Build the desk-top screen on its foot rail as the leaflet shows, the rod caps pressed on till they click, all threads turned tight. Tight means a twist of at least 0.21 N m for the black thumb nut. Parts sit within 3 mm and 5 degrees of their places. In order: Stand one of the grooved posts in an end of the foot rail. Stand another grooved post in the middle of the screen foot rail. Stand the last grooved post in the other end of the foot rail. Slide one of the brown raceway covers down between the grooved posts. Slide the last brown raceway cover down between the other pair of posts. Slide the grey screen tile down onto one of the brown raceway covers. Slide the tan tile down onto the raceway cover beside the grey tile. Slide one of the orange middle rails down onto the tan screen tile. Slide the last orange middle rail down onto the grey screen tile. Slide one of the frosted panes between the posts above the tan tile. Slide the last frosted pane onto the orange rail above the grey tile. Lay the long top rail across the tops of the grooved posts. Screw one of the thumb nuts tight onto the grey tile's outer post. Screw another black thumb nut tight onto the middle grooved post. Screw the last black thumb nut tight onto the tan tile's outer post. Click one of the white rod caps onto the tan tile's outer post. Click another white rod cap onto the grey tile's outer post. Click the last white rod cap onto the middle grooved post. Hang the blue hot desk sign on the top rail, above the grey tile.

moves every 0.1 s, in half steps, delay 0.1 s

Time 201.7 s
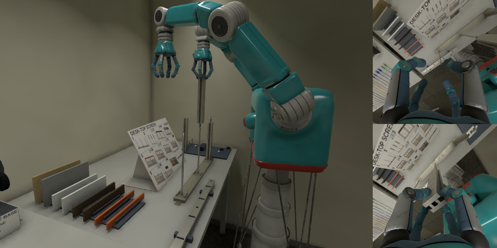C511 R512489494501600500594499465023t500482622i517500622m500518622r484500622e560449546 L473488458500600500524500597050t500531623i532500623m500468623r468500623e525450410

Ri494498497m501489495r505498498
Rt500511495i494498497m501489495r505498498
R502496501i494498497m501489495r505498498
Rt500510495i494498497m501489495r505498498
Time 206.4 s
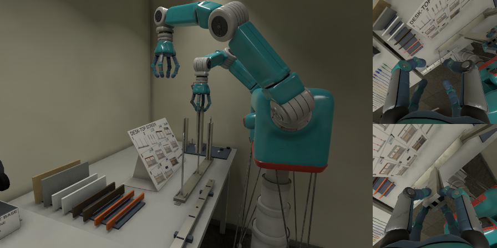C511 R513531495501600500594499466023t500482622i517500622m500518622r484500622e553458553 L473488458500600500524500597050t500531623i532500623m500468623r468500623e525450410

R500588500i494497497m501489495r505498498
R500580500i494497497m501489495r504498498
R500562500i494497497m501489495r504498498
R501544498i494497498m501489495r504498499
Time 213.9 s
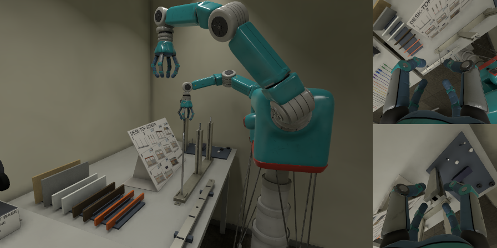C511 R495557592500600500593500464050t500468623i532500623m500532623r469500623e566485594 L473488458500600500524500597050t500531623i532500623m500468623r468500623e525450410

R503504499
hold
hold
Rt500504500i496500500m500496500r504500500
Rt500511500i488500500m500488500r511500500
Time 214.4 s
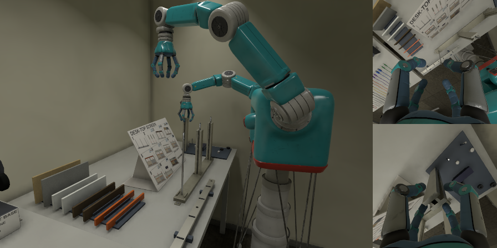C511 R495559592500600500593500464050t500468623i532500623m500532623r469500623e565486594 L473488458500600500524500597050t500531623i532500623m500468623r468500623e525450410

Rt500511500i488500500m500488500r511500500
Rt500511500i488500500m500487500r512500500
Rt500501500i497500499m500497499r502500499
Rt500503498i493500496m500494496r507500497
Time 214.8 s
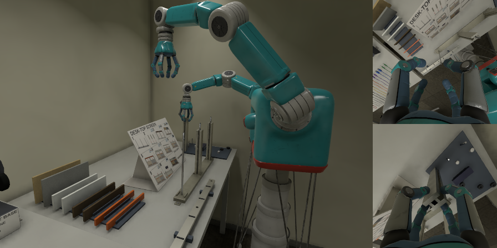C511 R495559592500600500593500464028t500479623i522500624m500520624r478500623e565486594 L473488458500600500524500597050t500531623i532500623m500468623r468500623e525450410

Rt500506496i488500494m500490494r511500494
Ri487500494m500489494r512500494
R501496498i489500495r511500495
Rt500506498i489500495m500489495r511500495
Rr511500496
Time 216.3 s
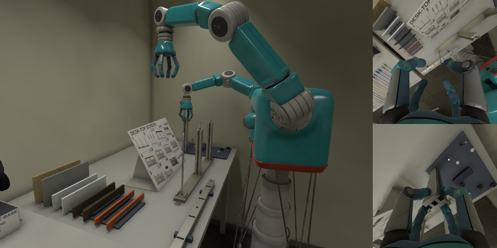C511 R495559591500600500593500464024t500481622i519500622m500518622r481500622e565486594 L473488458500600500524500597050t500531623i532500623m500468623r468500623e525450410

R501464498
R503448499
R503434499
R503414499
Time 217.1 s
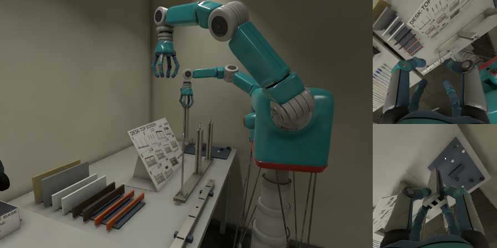C511 R495529592500600500593500464024t500481622i519500622m500518622r481500622e568475590 L473488458500600500524500597050t500531623i532500623m500468623r468500623e525450410

R503394499
R504392498
R504394498
R504404498
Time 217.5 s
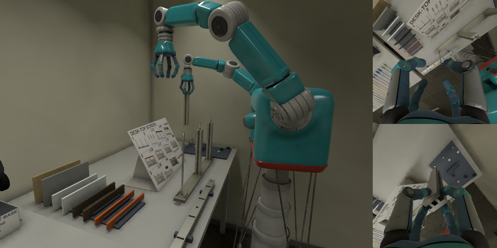C511 R495510592500600500593500464024t500481622i519500622m500518622r482500622e566470586 L473488458500600500524500597050t500531623i532500623m500468623r468500623e525450410

R503418499i490501496r509501496
R503434499i490501496r508501496
R501450498t500506497i490501496m501489495r507501496
R501472498i490501496m501489495r507501497
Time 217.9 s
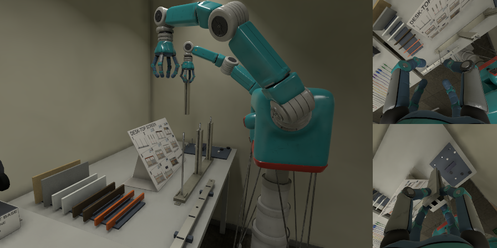C511 R495492592500600500593500464023t500481622i519500622m500518622r483500622e561466577 L473488458500600500524500597050t500531623i532500623m500468623r468500623e525450410

hold
Ri490501495m501489495r507501497
Ri490501495m501489495r507501497
Ri490501496m501489495r507501497
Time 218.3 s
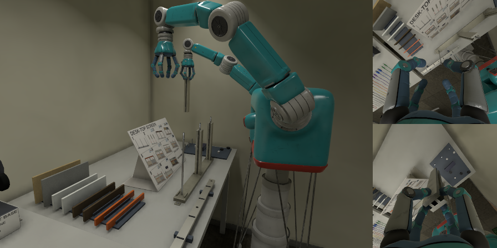C511 R495489592500600500593500464023t500481622i519500622m500518622r483500621e559465575 L473488458500600500524500597050t500531623i532500623m500468623r468500623e525450410

Ri490501496m501489495r507501497
Ri490501496m501489495r507501497
Ri490502496m501489495r507502497
R504496498i490502496m501489495r507502497
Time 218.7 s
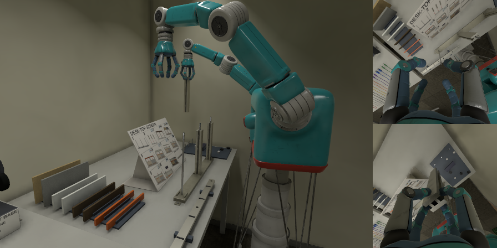C511 R495489592500600501593500464023t500481622i519500622m500518622r483500621e559465575 L473488458500600500524500597050t500531623i532500623m500468623r468500623e525450410

Ri490502496m502488495r507502497
Ri490502495m502488495r506502497
Ri490502495m502488495r506502497
Ri490502495m502488495r506502497 B499500503
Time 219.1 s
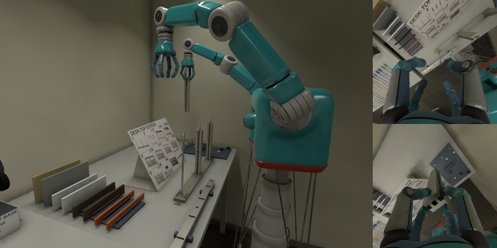C511 R495489591500600501593500464023t500481622i519500622m500518622r483500621e559465575 L473488458500600500524500597050t500531623i532500623m500468623r468500623e525450410

Ri491502496m502488495r506502497 B494500513
Ri491502496m502488494r506502497 B488500527
Ri491502496m502488494r506502497 L508494495 B483500541
R505494496i492502497m502488495r506502498 B478501553
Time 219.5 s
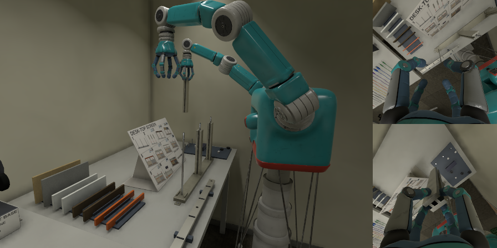C511 R493489588500600500595500468023t500481622i518500622m500518622r483500621e558465573 L475488453500600500521500598050t500531623i532500623m500468623r468500623e530450407

Ri492502497m502488495r506502498 L502498497 B473502564
R500496500i492502497m502488495r506502498 B470503576
R502494497i492502496m502488494r506502497 B469504587
Ri492502496m502488494r506502497 L504496498 B469505594
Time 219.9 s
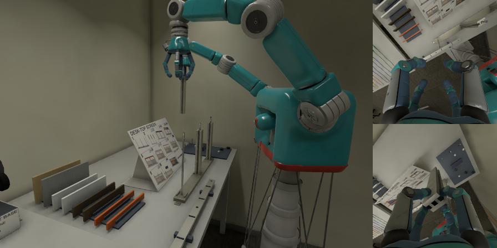C511 R488489571500600500598500481023t500481622i517500622m500518622r483500622e554465566 L490488435500600500507500600050t500531623i532500623m500468623r468500623e550450397

Ri493502496m502488494r506502497 B470507596
Ri493502497m502488494r506502498 B472509593
Ri493502497m502488494r506502497 B475511586
Ri493502497m502488494r506502497 B480513576
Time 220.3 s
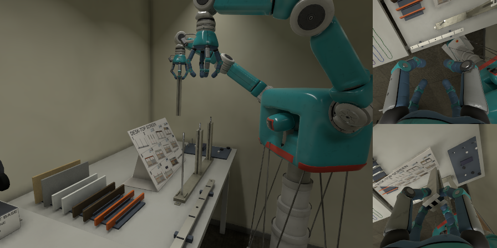C511 R483489546500600501600500501023t500481622i517500621m500518622r483500622e548465554 L511488413500600500487500599050t500531623i532500623m500468623r468500623e577450388

Ri493502497m502488494r506502497 B486515564
Ri493502497m502488494r506502498 B492516552
R500498500i493502497m502488494r506502498 B499517538
Ri493502497m502488494r506502497 L498498499 B509519528
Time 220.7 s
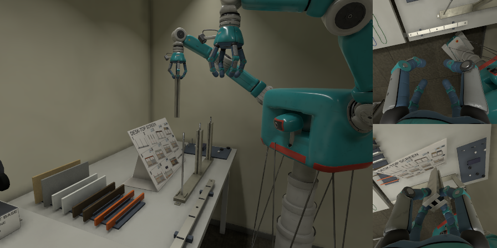C511 R480489529500600500599500514023t500481622i517500621m500518622r483500621e544465545 L526487401500600500474500597050t500531623i532500623m500468623r468500623e594450384

R499496502i493502497m502487494r506502497 B520520523
Ri494502497m501488494r506502497 B531520521
Ri493502497m502488494r505502498 L495500501 B541520529
R498498499i493502497m501488494r505502498 B549521539
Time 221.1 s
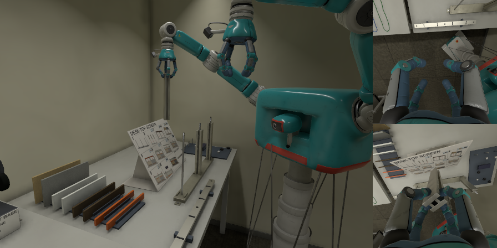C511 R466489506500600500596500527023t500481622i517500621m500518622r483500621e527465530 L528487385499600500462500592050t500531623i532500623m500468623r468500623e598450378

Ri494502497m501488494r505502498 L500500496 B554522546
Ri494502497m501487494r506502497 B556523550
R503496499i494502497m501487494r506502497 B554524546
Ri494502497m501487494r506502497 B550526538
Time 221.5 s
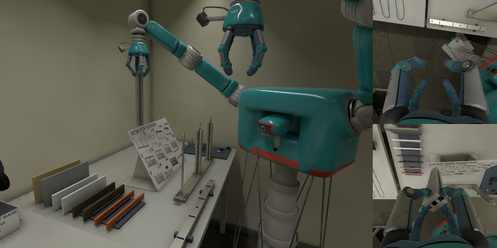C511 R439489464500600501589500545023t500481622i517500621m500518622r483500622e495465500 L524488357500600500444500583050t500531623i532500623m500468623r468500623e594450364

Ri494502498m501488494r505502498 B543527527
Ri494502498m501488494r505502498 B533528515
R505494508i494502498m501487494r505502498 L504496505 B521530501
Ri493502497m501487494r505502498
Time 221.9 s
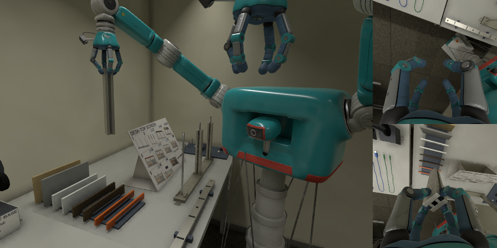C511 R423490426500600501581500559023t500481622i517500622m500518622r483500621e473465472 L523488335500600500432500573050t500531623i532500623m500468623r468500623e593450354

R507490511i493502497m501487494r505502498
Ri493502497m501486493r505502498 L503494511
Ri494502498m501487494r506502498
Ri495502498m501487494r506502498
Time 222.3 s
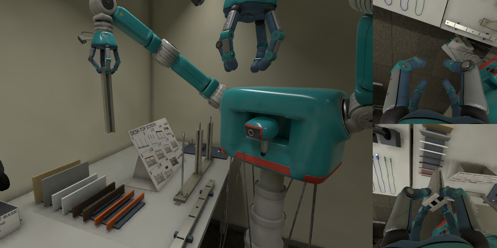C511 R422489431500600500582500557023t500481622i516500621m500518622r483500622e472465474 L520487337500600499434500575050t500531623i532500623m500468623r468500623e589450352

Ri495502498m501487494r505502498
Rt500507497i494503497m501487494r505503498
Ri494503497m501486493r505503497
Ri494503497m501487493r505503497
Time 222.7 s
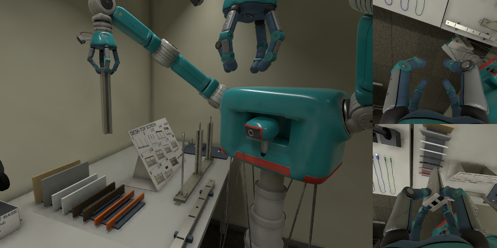C511 R422489430500600500582500557023t500481622i516500622m500518622r483500622e472465473 L519488336500600500434500575050t500531623i532500623m500468623r468500623e588450352

Ri495503498m501487494r505503498
R505496503i495503498m501487494r505503498 B500500500
R517494503500504500500i495503497m501488494r505503498
R527494502500510500500i495503498m501487494r505503498
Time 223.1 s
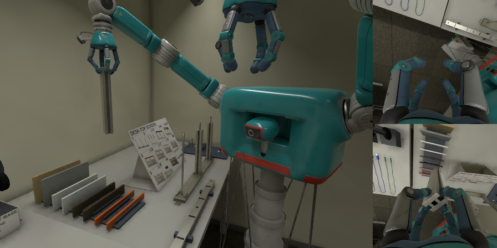C511 R422489430500600501583500556023t500481622i516500622m500518622r483500622e472465474 L519488336500600500434500575050t500531623i532500623m500468623r468500623e588450351

R543492502500514500500i495503498m501487494r505503498 L508496502
R557490506499518502500i495503498m501486493r505503498
R574490509500524500500i495503498m501487494r505503498
R588492508498530499500i495503498m501487494r505503498
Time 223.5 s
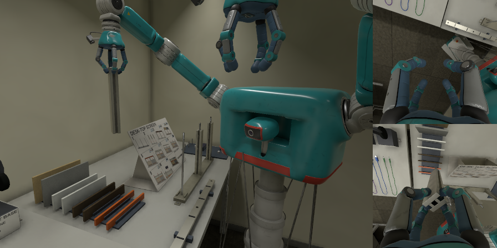C511 R431488430499600501588501548023t500481622i517500622m500518622r483500622e472462483 L520487335500600500434500575050t500531623i532500623m500468623r468500623e588450351

R597492509498532499500i495503498m501487494r505503498
R601490511500534500500i495503498m501487494r505503498 L502496504
R601490513500536500500i495503498m501486493r505503498 L500496504
R599492510499536497500i495503498m501486493r505503498e525478536
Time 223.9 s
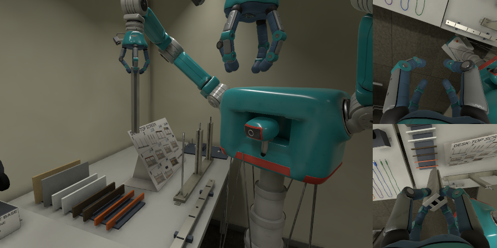C511 R454487432499600500597501523023t500481622i517500622m500518622r483500622e477457498 L520487335500600500434500575050t500531623i532500623m500468623r468500623e588450352

R597492509499534497500i495503498m501487494r505503498
R600492508500534500500i495503498m501487494r505503498
R602492509500534500500i495503498m501487494r505503498
R599490510498536499500i495503498m501486493r505503498
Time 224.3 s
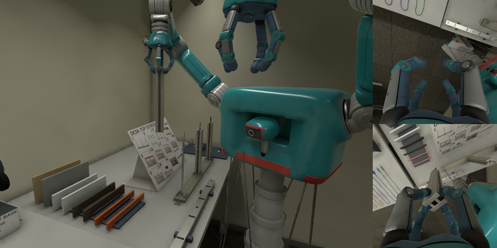C511 R473487433499600500600501500023t500481622i517500622m500518622r483500622e481454503 L519488335500600500434500575050t500531623i532500623m500468623r468500623e588450352

R597490509499534497500i495503498m501486493r505503498
R593492508501532498500i495503498m501486493r505503498
R573496510500526500500i495503498m501486493r505503498
R547500514500520500500i495503498m501487494r505503498e507498509
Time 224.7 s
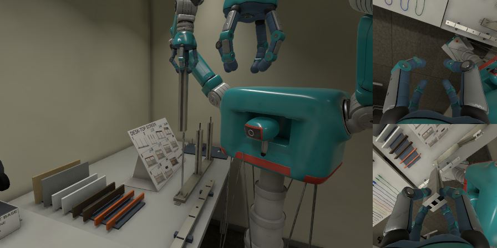C511 R494486435500600500597500474023t500481622i517500622m500518622r483500622e487449505 L519488335500600500434500575050t500531623i532500623m500468623r468500623e588450352

R519504518499514497500i495503498m501487494r505503498
R498506520499508497500i495503498m501487494r505503498
R490504517500504500500i495503498m501487494r505503498
R492502514i495503498m501486493r505503498
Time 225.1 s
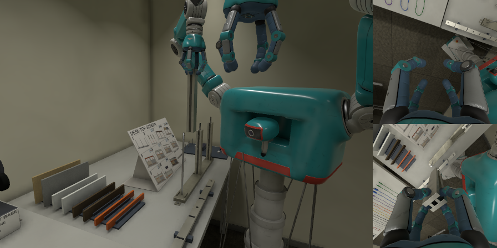C511 R499487438500600500593499464023t500481622i517500622m500518622r483500622e487450508 L519488335500600500434500575050t500531623i532500623m500468623r468500623e588450352

R496500507i495503498m501486493r505503498
Ri495503498m501486493r505503498
Ri495503498m501487493r505503498
Ri495503498m501487493r505503498
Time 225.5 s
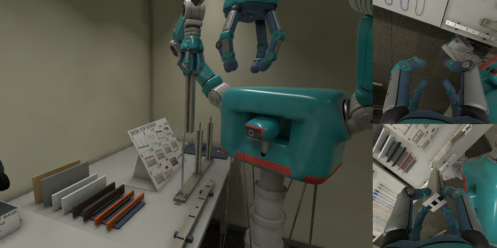C511 R498488440500600500593500463023t500481622i517500622m500518622r483500622e487451510 L519488335500600500434500575050t500531623i532500623m500468623r468500623e588450352

Ri495503498r505503498
Ri495503498r505503498
Ri495503498r505503498
Ri495503498r505503498
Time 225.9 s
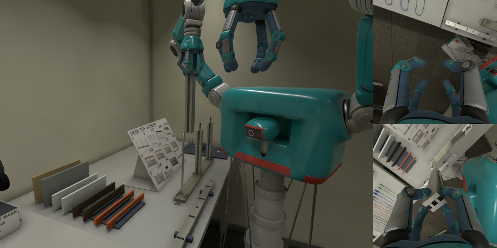C511 R498488440500600500593500463023t500481622i517500622m500518622r483500622e487451510 L519488335500600500434500575050t500531623i532500623m500468623r468500623e588450352

Ri495503498r505503498
Ri495503498r505503498
Ri495503498r505503498
R499496502i495503498r505503498
R488498505i496503498r505503498
R478500506i496503498r505503498
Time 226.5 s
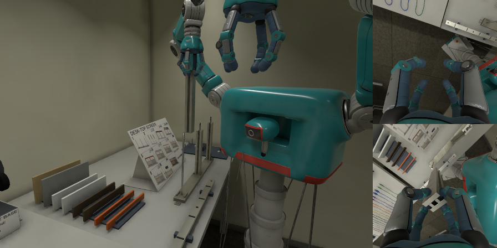C511 R498488440500600500593500463023t500481622i517500622m500518622r483500622e487451510 L519488335500600500434500575050t500531623i532500623m500468623r468500623e588450352

R478500506i496503498r505504498
R485498505i496503498r505504498
R491496504i496503498r505504498
R494496503i496503498r505504498
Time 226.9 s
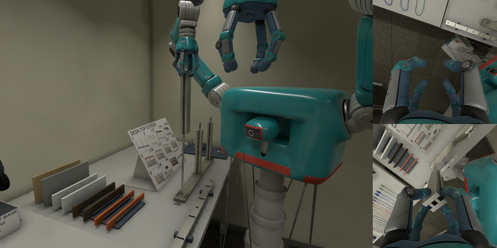C511 R493489441500600500593500463023t500481622i517500622m500518622r483500622e485453511 L519488335500600500434500575050t500531623i532500623m500468623r468500623e588450352

Ri496503498r505504498
Ri496503498r505504498
Ri496503499r505504498
Ri496503499r505504498
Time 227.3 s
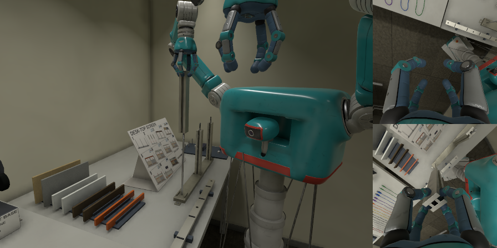C511 R492489441500600500593500463023t500481622i517500621m500518621r483500622e485453511 L519488335500600500434500575050t500531623i532500623m500468623r468500623e588450352

Ri496503499r505504498
R503498499i495503498r505504498
R504502500i495503498r505504498
R504504500i495503498r505504498
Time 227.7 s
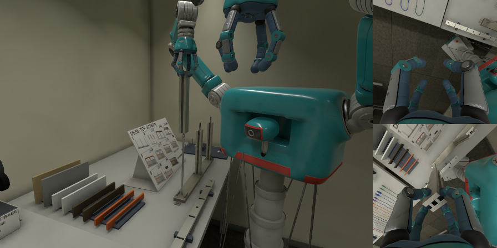C511 R492489441500600500593500463023t500481622i517500622m500518622r483500622e485453511 L519488335500600500434500575050t500531623i532500623m500468623r468500623e588450352

R502496501i496503498m500487494r504504498
Ri496503498r504504498
Ri496503498r504504498
Ri496503498r505504498
